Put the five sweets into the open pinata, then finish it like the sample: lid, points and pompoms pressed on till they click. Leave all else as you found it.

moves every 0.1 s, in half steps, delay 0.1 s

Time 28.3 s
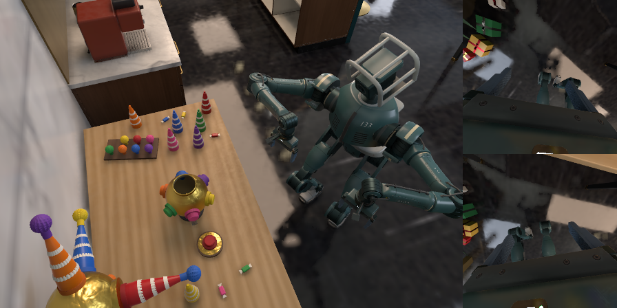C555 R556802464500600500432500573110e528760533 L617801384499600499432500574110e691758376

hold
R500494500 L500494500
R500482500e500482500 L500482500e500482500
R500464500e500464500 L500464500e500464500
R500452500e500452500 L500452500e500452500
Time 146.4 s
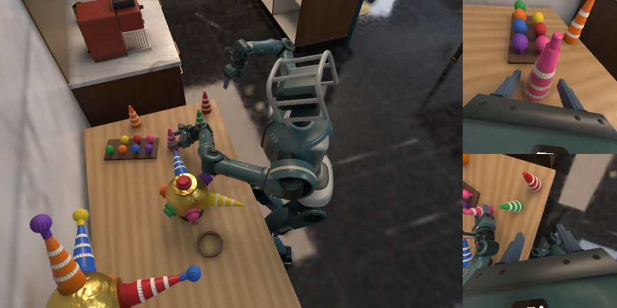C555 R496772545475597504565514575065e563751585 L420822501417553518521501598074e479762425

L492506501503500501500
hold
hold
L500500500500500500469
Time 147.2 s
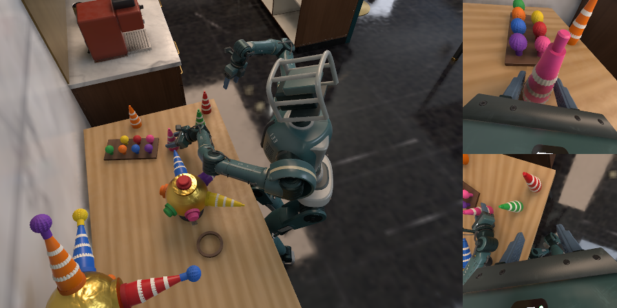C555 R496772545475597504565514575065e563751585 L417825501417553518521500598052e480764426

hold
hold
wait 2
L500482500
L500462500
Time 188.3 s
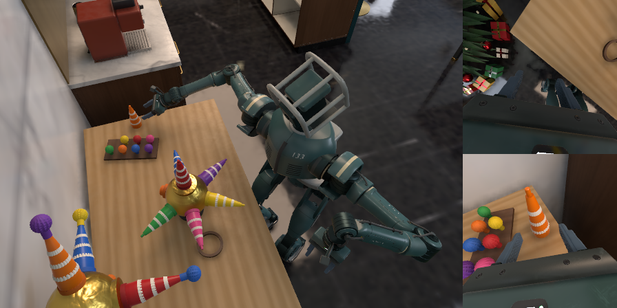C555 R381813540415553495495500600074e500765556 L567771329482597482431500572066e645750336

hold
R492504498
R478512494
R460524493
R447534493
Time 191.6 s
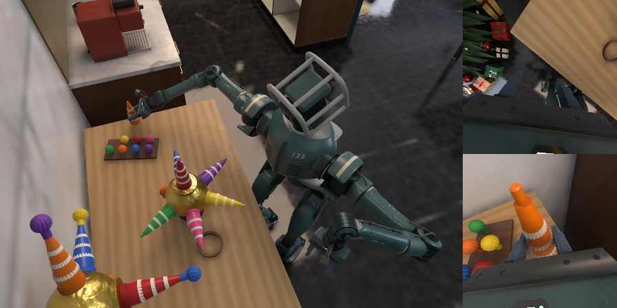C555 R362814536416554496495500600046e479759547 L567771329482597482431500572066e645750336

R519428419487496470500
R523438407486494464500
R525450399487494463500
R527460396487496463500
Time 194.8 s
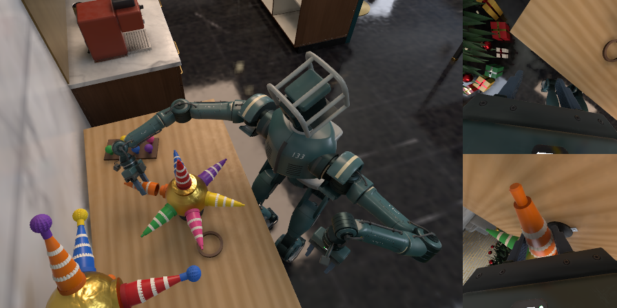C555 R407806417543574448517550585047e444759491 L567771329482597482431500572066e645750336

R524498495
R521500496
R520500498
R521500496
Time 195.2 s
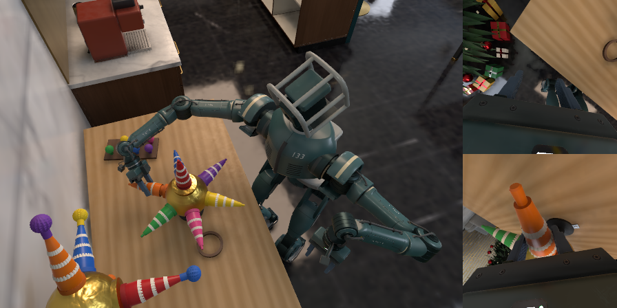C555 R412806416543574448517550585047e444758495 L567771329482597482431500572066e645750336

R521500496
R519500495
R519500495
R526498494
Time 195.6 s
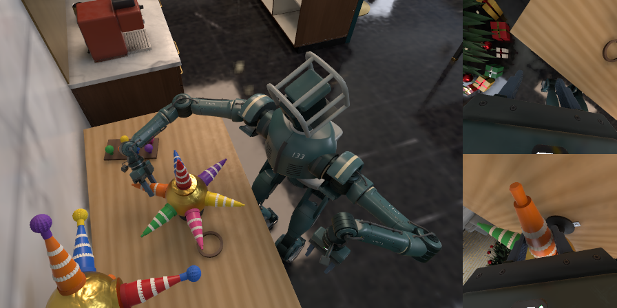C555 R415806415542574448518550585047e445758498 L567771329482597482431500572066e645750336

R530498492
R532498493
R532498493499494497500
hold
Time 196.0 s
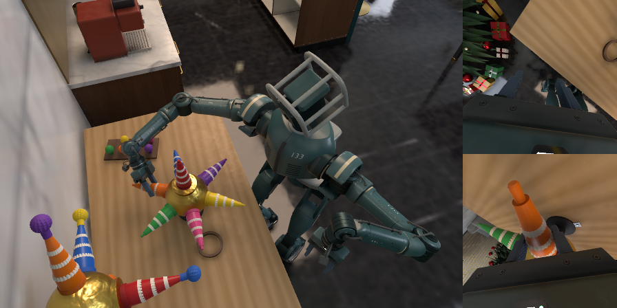C555 R416806415540575447519550584047e445758500 L566771329482597482431500572066e645750336

hold
R524500495499494497500
R515500497501496498500
R508500498501498498500
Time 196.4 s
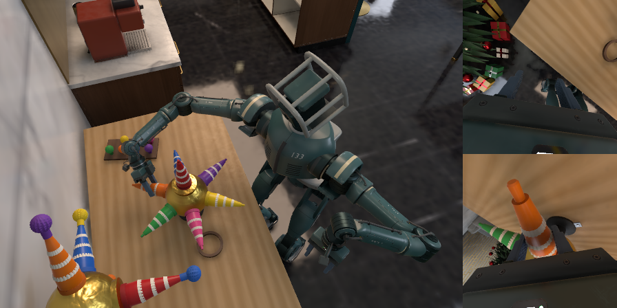C555 R416806415540575447519550584047e445758501 L567771329482597482431500572066e645750336

R504500498
R501500498500500500500
R498502499
hold
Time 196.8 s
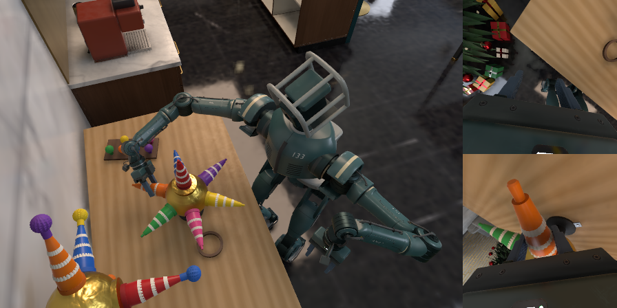C555 R416806415540575447519550584047e445758500 L567771329482597482431500572066e645750336

hold
hold
R497502501500500500519
hold
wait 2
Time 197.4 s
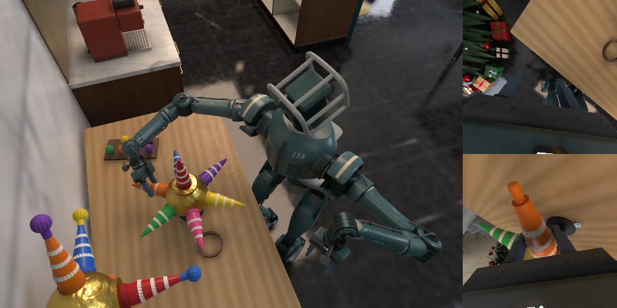C555 R416806415540575447519550584057e445758500 L567771329482597482431500572066e645750336

R500498500
hold
R498492503
R491482511
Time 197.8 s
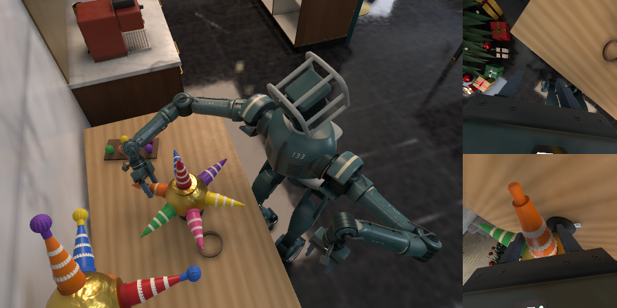C555 R415806415540575447519550584066e445758500 L567771329482597482431500572066e645750336

R481466526502502501484
R469448542503502502500
R464446560511506504500
R459462576525512509500
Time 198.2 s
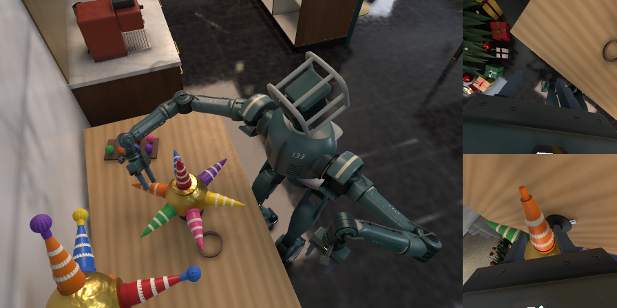C555 R411798422538576448519549585050e446756501 L567771329482597482431500572066e645750336

R459486585536520514500e508468526
R459500587541522517500
R460510590542524519500
R462518591541526521500
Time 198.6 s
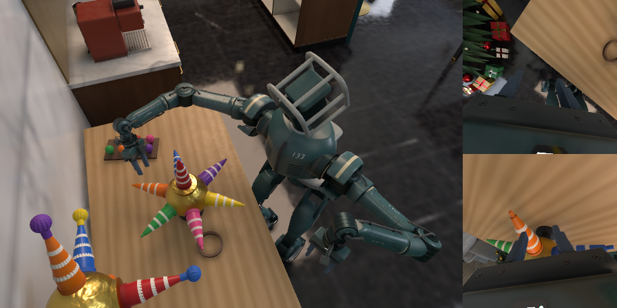C555 R402795439523591465527529592050e447750506 L567771329482597482431500572066e645750336

R462522591540526523500
R463522589537526524500
R463522589536526525500
R463524589535526527500
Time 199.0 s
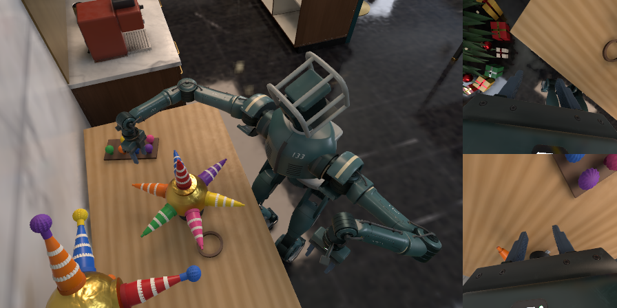C555 R394800458503599488542510590050e450749513 L567771329482597482431500572066e645750336

R463528589534526529500
R462530587532526532500
R466532580530526531500
R467532569525522528500
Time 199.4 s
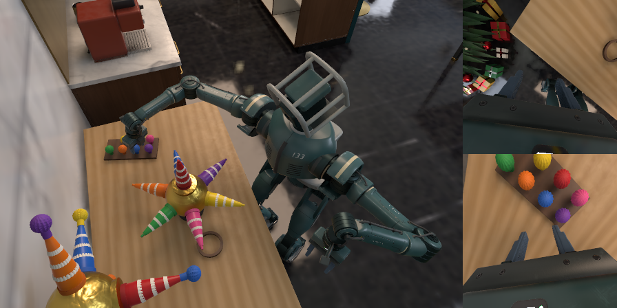C555 R386805476481597513558500582050e452751518 L567771329482597482431500572066e645750336

R473530551520518525500
R482524531513512517500
R492516514508506509500
hold
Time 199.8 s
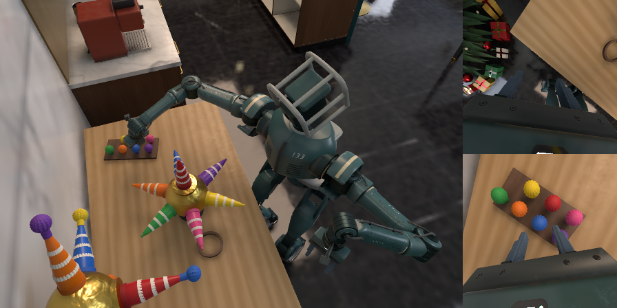C555 R381811485470591528567500574050e453752521 L567771329482597482431500572066e645750336

R500502500
hold
hold
R496514502
R491528504497500501500
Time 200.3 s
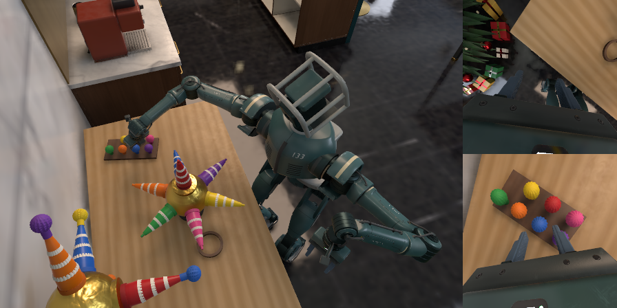C555 R381812485469591529567500574050e453753520 L567771329482597482431500572066e645750336

R487544511e496502491
R483550513
R483550513
R486546513
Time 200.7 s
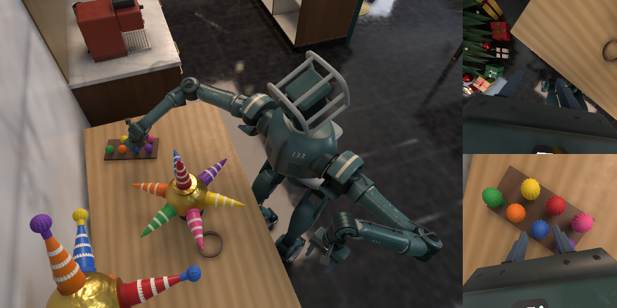C555 R378821487469591528567501574050e452753519 L567771329482597482431500572066e645750336

R490532510
R493518508
R496508502
hold
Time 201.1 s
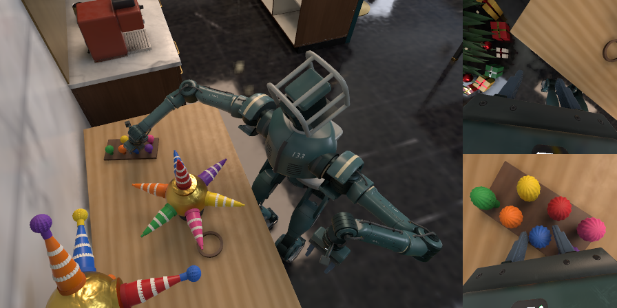C555 R376827489469591528567501574050e451755517 L567771329482597482431500572066e645750336

hold
R500500500500498500480
hold
hold
hold
